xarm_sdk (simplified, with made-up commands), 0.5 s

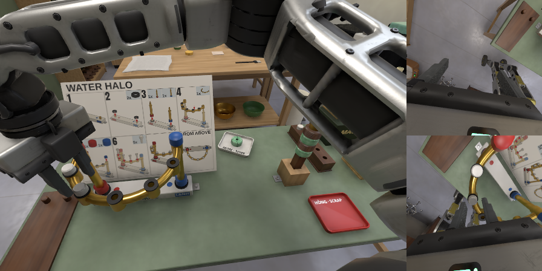R 377 94 1078, 1 1 -100, 69 -72 0, 34. L 341 455 1150, 0 0 -100, 0 -100 0, 110. Base. Head -23 41. Camera 117 -32 1344, 69 -29 -66, -39 -92 0
right.set_servo_cartesian([377.2, 93.8, 1077.6, -179.9, -0.9, 44.0])
right.set_gripper_position(265)
left.set_servo_cartesian([341.4, 454.8, 1149.9, -180.0, -0.1, 0.1])
left.set_gripper_position(850)
base.move(0.0, 0.0, 0.0)
head.move(-22.9, 41.4)

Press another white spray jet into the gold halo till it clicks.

right.set_servo_cartesian([398.5, 4.0, 1095.3, -180.1, -0.6, 34.0])
left.set_servo_cartesian([341.4, 454.6, 1149.8, -180.0, -0.1, 0.1])
head.move(-22.8, 41.3)
